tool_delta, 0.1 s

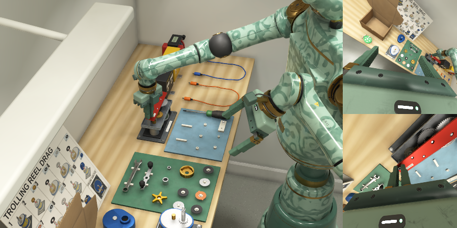R -101 1272 1572, 0 100 -2, 68 1 73, 8. L 143 879 1011, -67 73 11, -8 -22 97, 110. Base. Camera 1396, -1 63 78, 100 1 0

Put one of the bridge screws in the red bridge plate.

R501501501500500555492 L500500500 B500500500
